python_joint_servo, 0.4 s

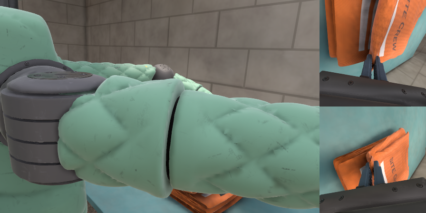R joints 93 57 -118 125 -77 30 51, 591 -119 901, 0 68 -73, 0 73 68, 7. L joints 92 -4 -116 70 88 -107 -107, 800 -118 900, 0 68 -73, -1 73 68, 7. Torso joints 700. Base. Camera -20 -548 1343, 65 72 -22, 75 -66 6
right.servo_j([1.626, 1.000, -2.057, 2.189, -1.351, 0.522, 0.897])
right.gripper.move(0.007)
left.servo_j([1.610, -0.074, -2.022, 1.222, 1.534, -1.871, -1.872])
left.gripper.move(0.007)
torso.move(0.700)
base.move(0.000, 0.000, 0.000)

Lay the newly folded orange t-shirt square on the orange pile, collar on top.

right.servo_j([1.609, 1.020, -2.047, 2.183, -1.321, 0.526, 0.850])
right.gripper.move(0.006)
left.servo_j([1.599, -0.096, -2.021, 1.192, 1.536, -1.883, -1.885])
left.gripper.move(0.005)
